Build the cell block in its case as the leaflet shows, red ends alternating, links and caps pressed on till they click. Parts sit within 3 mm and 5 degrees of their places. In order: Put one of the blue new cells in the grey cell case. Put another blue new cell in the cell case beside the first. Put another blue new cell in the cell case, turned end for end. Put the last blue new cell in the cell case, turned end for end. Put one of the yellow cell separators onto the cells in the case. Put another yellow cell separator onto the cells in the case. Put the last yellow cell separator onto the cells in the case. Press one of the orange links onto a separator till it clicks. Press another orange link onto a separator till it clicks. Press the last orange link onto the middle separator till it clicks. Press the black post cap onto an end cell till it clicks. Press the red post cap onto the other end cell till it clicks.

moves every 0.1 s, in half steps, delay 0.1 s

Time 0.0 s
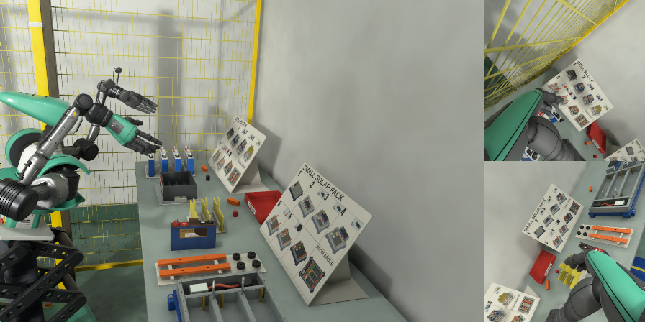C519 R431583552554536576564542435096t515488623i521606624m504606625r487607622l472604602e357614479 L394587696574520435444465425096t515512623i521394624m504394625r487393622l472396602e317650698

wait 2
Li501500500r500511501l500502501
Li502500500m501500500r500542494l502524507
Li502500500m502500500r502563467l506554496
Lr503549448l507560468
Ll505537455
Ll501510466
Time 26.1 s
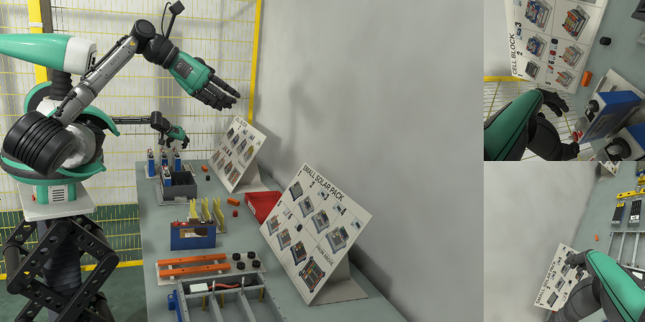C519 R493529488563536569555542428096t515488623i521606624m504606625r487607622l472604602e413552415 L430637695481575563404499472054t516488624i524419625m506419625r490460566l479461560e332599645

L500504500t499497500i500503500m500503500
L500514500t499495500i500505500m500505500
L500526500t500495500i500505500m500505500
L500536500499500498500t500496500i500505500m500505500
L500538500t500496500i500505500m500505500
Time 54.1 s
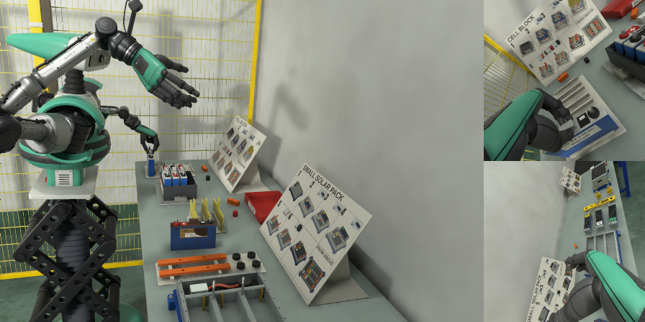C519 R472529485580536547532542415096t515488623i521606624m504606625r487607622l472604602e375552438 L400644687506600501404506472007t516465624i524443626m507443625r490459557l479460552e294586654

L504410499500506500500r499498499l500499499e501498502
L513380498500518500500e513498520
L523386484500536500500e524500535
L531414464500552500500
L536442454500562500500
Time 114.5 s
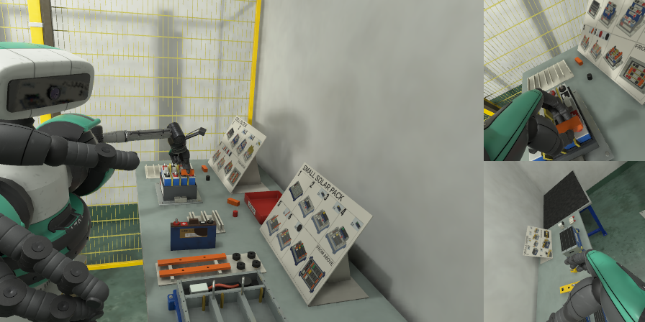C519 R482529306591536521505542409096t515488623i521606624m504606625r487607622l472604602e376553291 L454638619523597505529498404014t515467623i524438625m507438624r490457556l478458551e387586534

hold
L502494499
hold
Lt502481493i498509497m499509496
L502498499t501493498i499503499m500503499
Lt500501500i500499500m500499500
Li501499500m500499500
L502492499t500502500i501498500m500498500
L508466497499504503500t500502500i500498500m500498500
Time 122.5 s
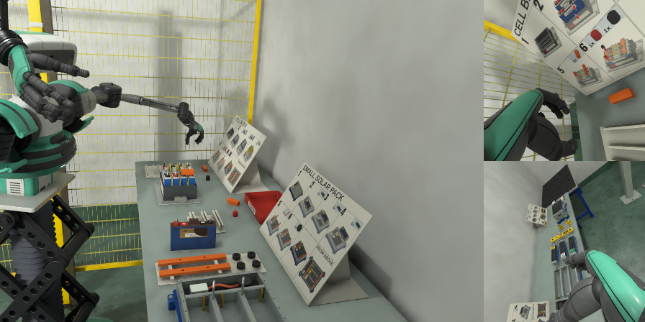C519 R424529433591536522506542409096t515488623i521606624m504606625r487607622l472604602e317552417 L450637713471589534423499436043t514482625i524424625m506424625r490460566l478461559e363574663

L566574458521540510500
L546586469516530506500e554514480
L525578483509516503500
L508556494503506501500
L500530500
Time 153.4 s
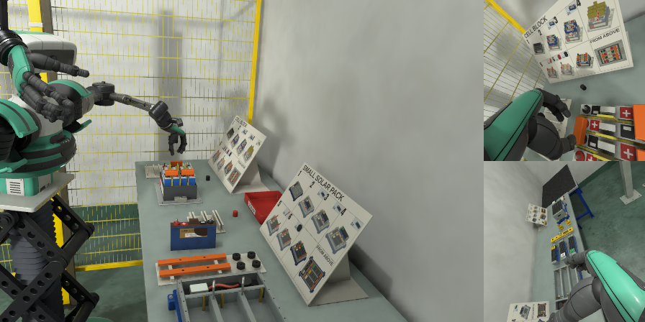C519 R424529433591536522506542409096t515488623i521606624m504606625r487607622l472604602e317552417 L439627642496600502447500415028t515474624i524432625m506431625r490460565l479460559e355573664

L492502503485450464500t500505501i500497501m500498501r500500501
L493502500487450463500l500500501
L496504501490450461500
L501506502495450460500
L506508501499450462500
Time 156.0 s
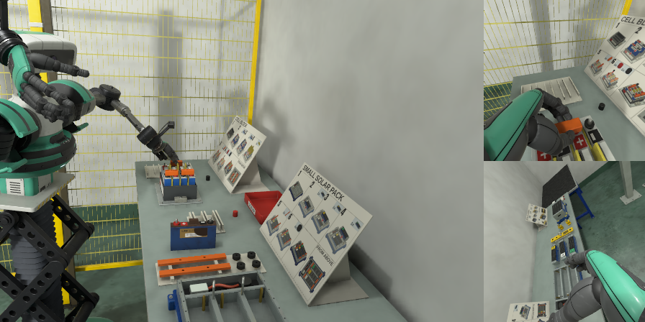C519 R424529433591536522506541409096t515488623i521606624m504606625r487607622l472604602e317552417 L438638643556581517529500404015t516468624i524439626m507438625r490460562l479460556e359576664

Lt501483494r500500497l500500498
Lt502480493i498512496m499510496l500500498
L499504498t502475490i497515494m499512495r500499498l500499498
L499508498t503474490i497516494l500499498
L500512500r499499498
L500516500l500499499
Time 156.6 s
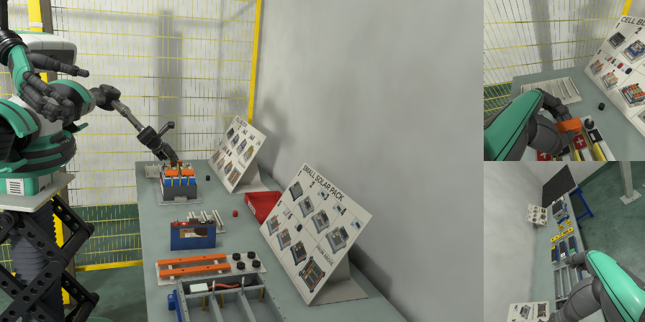C519 R423529433591536522506542409096t515488623i521606624m504606625r487607622l472604602e317552417 L438638643556581517529500404014t516467624i523438626m506438625r491459558l479459552e359576664

L500520500
L500522500t501475490r500498499l500499499
L501522497t502474489i498515494m500512494
hold
L500522500
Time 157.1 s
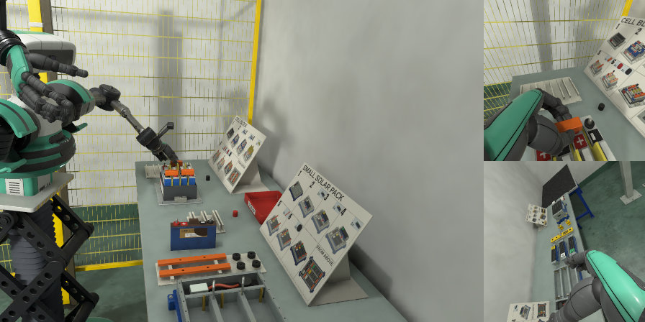C519 R423529433591536522506542409096t515488623i521606624m504606625r487607622l472604602e317552417 L438639643557580518529501404014t517467623i524438626m506438624r490457556l478458551e360577664

hold
hold
L501512502
L500502500
L500496500
L500490500
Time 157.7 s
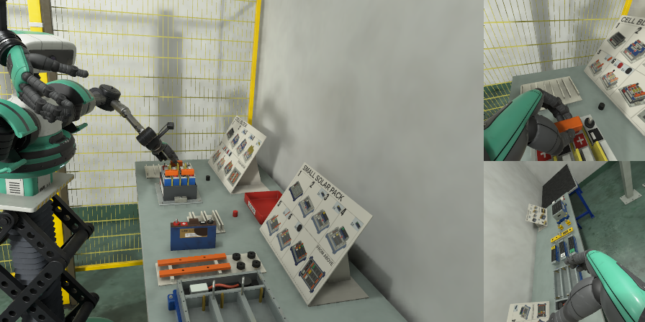C519 R423529433591536522506542409096t515488623i521606624m504606625r487607622l472604602e317553417 L438639642556581517528500404014t517467623i524438625m507437624r490457556l478458551e359577664

L500490500
Lt502478491i498514495m499512495
Lt503475490i497516495m499513495
hold
Lt502480493i498512496m499510496
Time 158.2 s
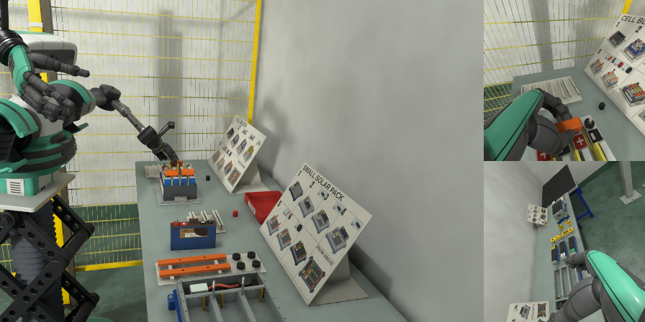C519 R424529433591536522506541409096t515488623i521606624m504606625r487607622l472604602e317552417 L438639643555582517529500404014t516467624i523438626m506438625r490457556l478458551e359577664

L499498498t501493498i500504499m500503499
L499502498t501500500i501499500m500499500
Lt501501500i501498500m500498500
L499496498t500501499i500498499m500498499
L500470500t500502499i500498499m500498499
L506446506501498502500t500506500i500494500m500494500r500501501l500501501
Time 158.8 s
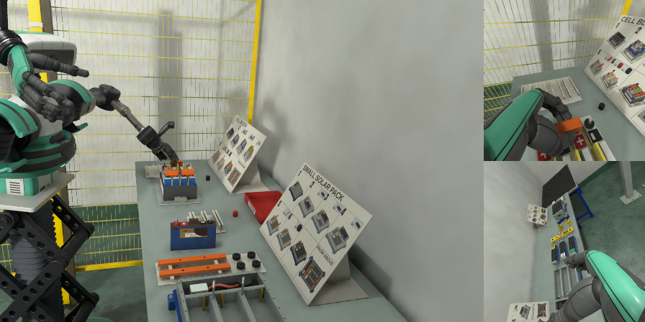C519 R424529433591536522506542409096t515488623i521606624m504606625r487607622l472604602e317552417 L438638642556581517528500404019t516469623i524435625m506435625r490457556l478458551e359576664

L531442528498488508500t499511501i500489500m500489501r500501502
L559456552494480516500t499511501i500490500r500502506l501502505
L580480569491474523500r500501504l501501503
L589506578490470524500i500498500l501501506
L589530578489470522500r500502503
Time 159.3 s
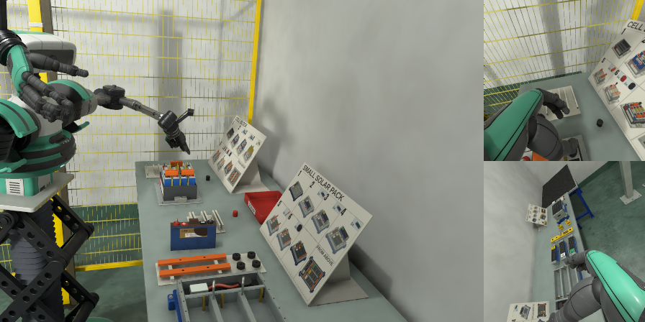C519 R423529433591536522506542409096t515488623i521606624m504606625r487607622l472604602e317552417 L451627654542589520543500410043t515482624i524424625m506424625r490459561l479460555e366576662

L584546574487472521500r500502503l500501504e591510460
L573564564490476517500r500501503
L561578555492480513500
L542594541495486511500r500499501
L528594527497490507500r500499501
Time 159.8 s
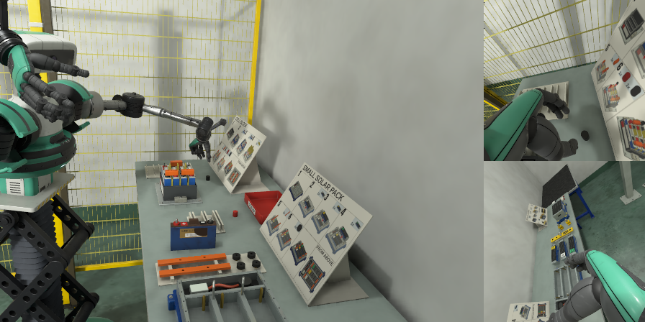C519 R424529433591536522506542409096t515488623i521606624m504606625r487607622l472604602e317553417 L469643671522596517562500422044t515482624i524424625m506424625r490461565l478461560e390580651

L512578514r500499501
L503558505
L498532501
L498510501500500500500
L498500501
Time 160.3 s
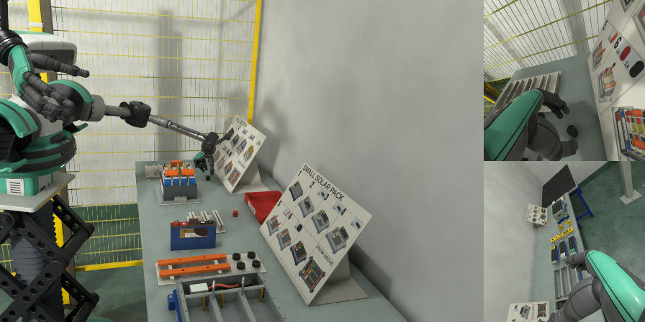C519 R424529433591536522506542409096t515488623i521606624m504606625r487607622l472604602e317553417 L472659673519597517565501424044t515483624i524424625m506424625r490460566l478461560e398588643

hold
L500502500t500497500i500503500m500503500
L500512500t500492500i500508500m500509500
L500524500t500488500i500512500m500512500
L502530499t500489500i500512500m500512500
L502528499502500499500t500490500m500505500
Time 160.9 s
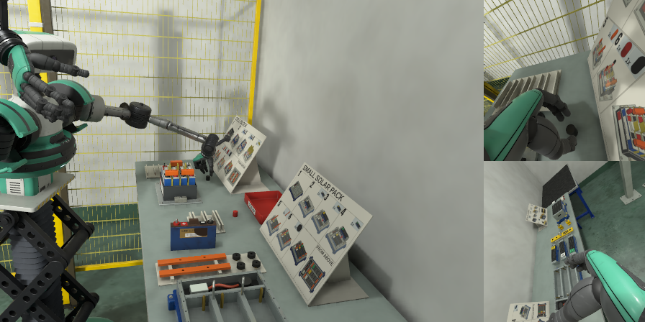C519 R424529433591536522506542409096t515488623i521606624m504606625r487607622l472604602e317553417 L472661673519597517565501424029t515475624i524431625m506432626r490460566l478461560e398589642

L499522498t500497500i500505500m500505500
L500512500t500502500i500501500m500501500
L500506500t500497498i499503499m500504498l501500499
Lt501489496i499505498m500505497r500500497l501500497
Lt501485495i499507497m500506497
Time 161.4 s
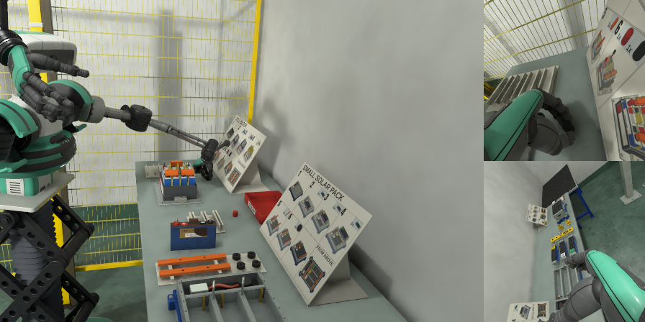C519 R424529433591536522506542409096t515488623i521606624m504606625r487607622l472604602e317553417 L472666673519596518565501424015t515469624i524439625m506440625r490460566l479461559e399592640

Lt501487496r500500497l501500497
Lm499506498r500500497l501500497
Li498507498
Lr500500497l500500498
Lr500500497l500500498
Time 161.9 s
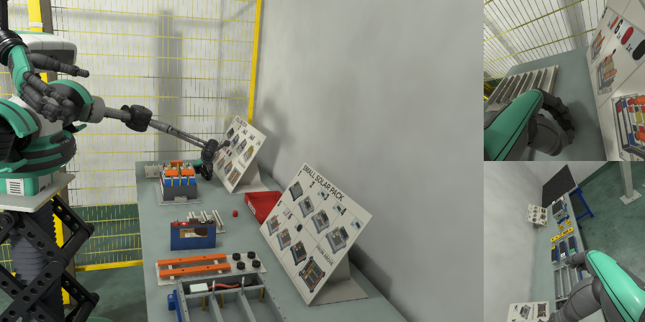C519 R424529433591536522506542409096t515488623i521606624m504606625r487607622l472604602e317553417 L472666673519597518565501424012t515467623i524440625m506441624r490460561l480461555e399592640

L500496500
L500468500
L499436498500502500500r499499499l500499499e485464525
L493404493499504498500
L484388484498508501500
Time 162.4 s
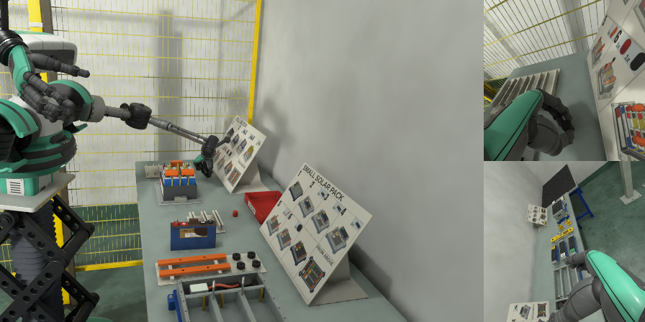C519 R424529433591536522506542409096t515488623i521606624m504606625r487607622l472604602e317552417 L472660673519596518564501423012t515467623i523440625m506441624r490460558l479461552e398588643

L474386469498514501500r500499499l500499499
L464394454499520503500
L450410437498526504500
L438430423498532504500r500499499l500499499
L432460418499536506500
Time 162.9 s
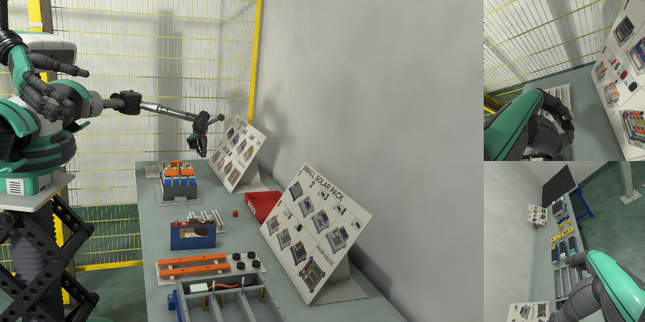C519 R424529433591536522506541409096t515488623i521606624m504606625r487607622l472604602e317552417 L464632663521597514552501415012t515467623i523440625m506441624r490459557l478459551e385578654

L435486421499536506500
L454514442498526504500
L476528468498514504500
L492524488
hold
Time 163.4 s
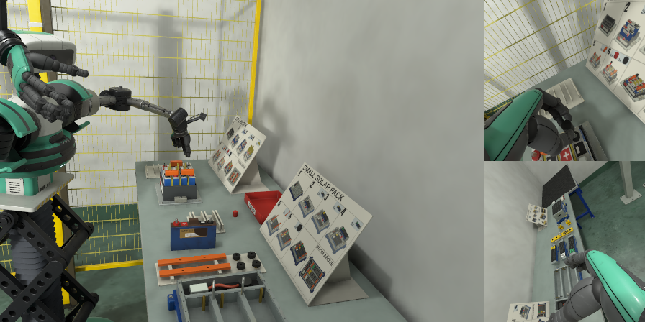C519 R423529433591536522506542409096t515488623i521606624m504606625r487607622l472604602e317552417 L450630647521597508529501404012t515467623i523440625m506441624r490458556l478458551e374576660

hold
hold
L499500498
L499504498t500488497r500499500
L502508499501500497500e498496501
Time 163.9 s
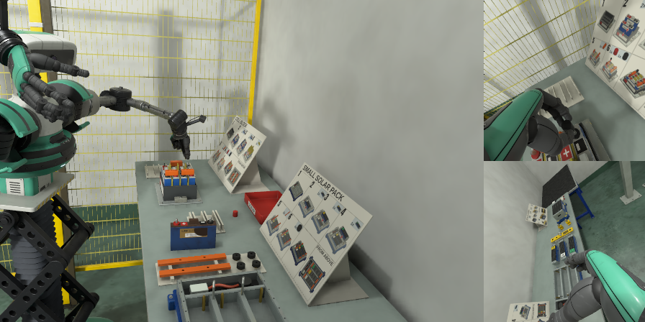C519 R423529433591536522506542409096t515488623i521606624m504606625r487607622l472604602e317552417 L450631646520598507529501404012t515467623i523440625m506441624r490458556l478458551e374577660

L502510499e498496501
L500510500e498500501
L499512498
L500510500
L500510500
